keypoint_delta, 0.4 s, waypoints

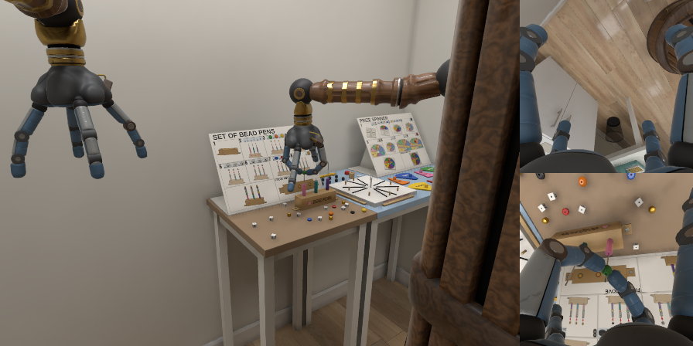R 149 300 990, 6 99 11, -89 0 45, 13, tips 0 -16 162, 133 0 168, 0 16 162, -134 0 167. L -359 135 587, 0 100 0, 79 0 62, 195, tips 0 110 179, 110 0 179, 0 -110 179, -110 0 179. Base. Camera 1225, -1 28 96, 100 2 0

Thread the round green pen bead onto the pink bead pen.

R500532500496500502504500497t500501500i505500496m500498499r500500500 L500500500 B500500500
